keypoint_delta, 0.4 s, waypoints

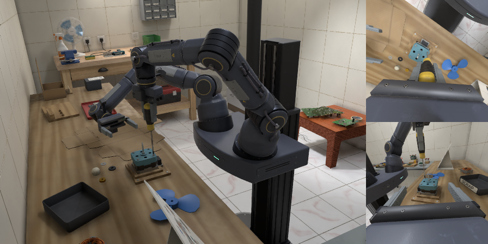R -277 509 1180, 65 7 -76, -76 0 -65, 110. L -141 408 1047, 0 100 1, 77 0 -64, 29. Base. Camera 640, -2 38 92, 100 5 0

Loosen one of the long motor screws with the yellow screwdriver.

R500500500 L498504500483499530517500467 B500500500
